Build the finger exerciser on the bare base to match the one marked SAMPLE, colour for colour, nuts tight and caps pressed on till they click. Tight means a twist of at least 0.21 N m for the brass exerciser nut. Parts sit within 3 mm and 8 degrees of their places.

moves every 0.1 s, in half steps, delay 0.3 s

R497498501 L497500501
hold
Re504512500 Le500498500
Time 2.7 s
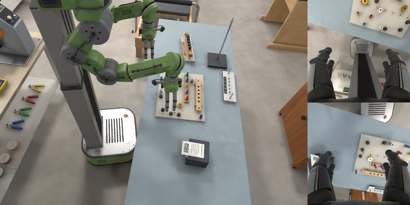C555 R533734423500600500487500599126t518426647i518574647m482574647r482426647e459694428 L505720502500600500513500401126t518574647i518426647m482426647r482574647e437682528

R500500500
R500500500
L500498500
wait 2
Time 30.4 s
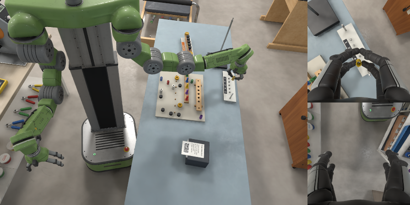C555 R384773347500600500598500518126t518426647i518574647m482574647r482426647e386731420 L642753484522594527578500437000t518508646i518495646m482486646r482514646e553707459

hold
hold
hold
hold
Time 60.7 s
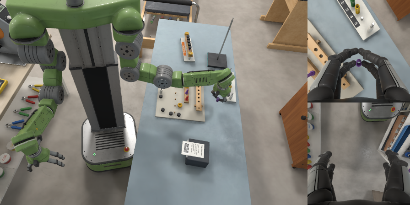C555 R385772346500600500598500518126t518426647i518574647m482574647r482426647e386731420 L619764454524594523568501427000t518505646i518492646m482487647r482515647e530717447

L571482565499524497500
L556486552499520497500
L538488538499514497500
L519492520
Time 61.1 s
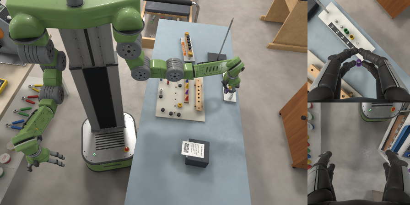C555 R385772346500600500598500518126t518426647i518574647m482574647r482426647e386731420 L636760469527594519555501416000t518505646i518492646m482487647r482515647e544709455

hold
hold
L497498501501500498500
hold
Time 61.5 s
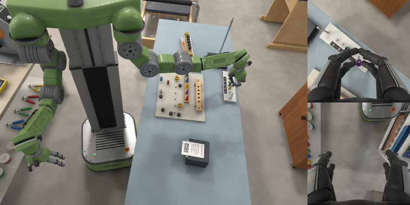C555 R385772346500600500598500518126t518426647i518574647m482574647r482426647e386731420 L644759475529594516548500412000t518505646i518492646m482487647r482515647e549705458

Li500503498
L497502501
L499516502
L501534503
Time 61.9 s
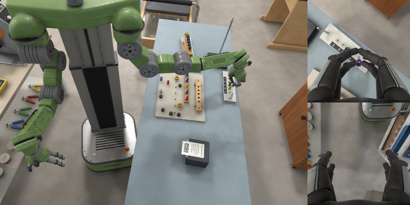C555 R385772346500600500598500518126t518426647i518574647m482574647r482426647e386731420 L644759475530594516548500412000t518505646i518492646m482487647r482515647e548706458

L500548504
L498552503
L497542501
L497528501
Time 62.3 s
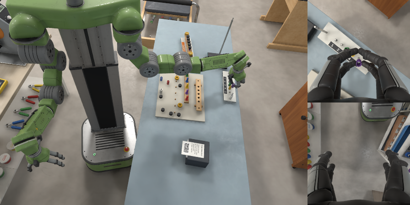C555 R385772346500600500598500518126t518426647i518574647m482574647r482426647e386731420 L644763475530594516548500412000t518505646i518492646m482487647r482515647e549707458

L499520502
L497518501
L497510501
hold
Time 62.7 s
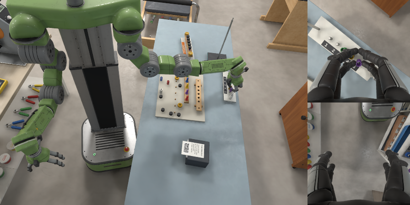C555 R385772346500600500598500518126t518426647i518574647m482574647r482426647e386731420 L644772476530594516548500412000t518505646i518492646m482487647r482514647e549710458

Li500504499
hold
hold
Lt500502500i500500499m500503499r500497499
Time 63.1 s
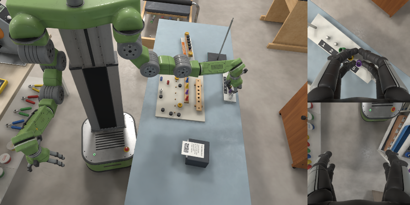C555 R385772346500600500598500518126t518426647i518574647m482574647r482426647e386731420 L644775475530594516548500412000t518505646i518492646m482487647r482514647e549711458

Lt500510500i500493500m500497499r500502499
Lt500515500i500488501m500494500r500505500
Lm500493500r500505500
hold
Lt500502500i500497500m500498500
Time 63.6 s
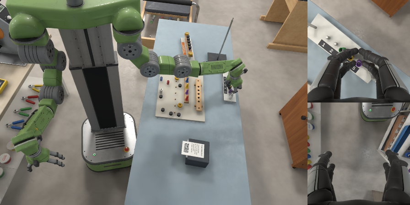C555 R385772346500600500598500518126t518426647i518574647m482574647r482426647e386731420 L644775475530594516548500412001t518508646i518491646m482486647r482515646e549711458

hold
L497492501
L497468501
L496440495t500501500i500499500m500499500r500501500
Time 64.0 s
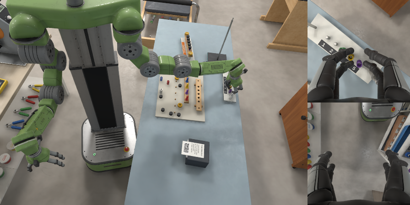C555 R385772346500600500598500518126t518426647i518574647m482574647r482426647e386731420 L644775476530594516548500412024t518520646i518480647m482480647r482520646e549711458

L483428474500502500500
L466438451
L454462428500504500500
L446484412500504500500
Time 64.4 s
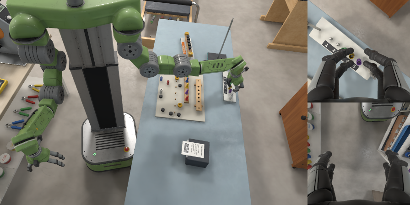C555 R385772346500600500598500518126t518426647i518574647m482574647r482426647e386731420 L644769475530594516548500412025t518520646i518480647m482480647r482520646e548710457

L440498407501504503500e450520463
L440500407501506503500e452516464
L442500407499506502500e452516466
Re501508498 L440502407499504502500e456514468
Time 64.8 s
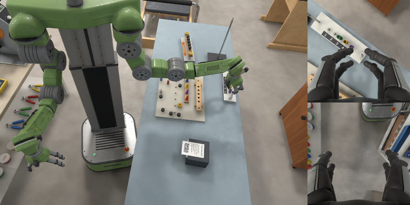C555 R385772346500600500598500518126t518426647i518574647m482574647r482426647e386731420 L635760461532594515545499411026t518521646i518479647m482479647r482521647e539713451

L440500407499504502500
L441500405499506502500
L441500405499506502500
L440500407499504502500
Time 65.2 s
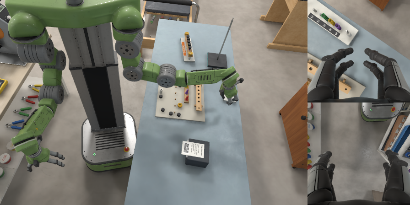C555 R385772346500600500598500518126t518426647i518574647m482574647r482426647e386731420 L621760438532594514541500409026t518521646i518479647m482479647r482521647e526717442

L439500408499504502500
L437500409499506502500
L433500412500506500500
L431498415500506500500
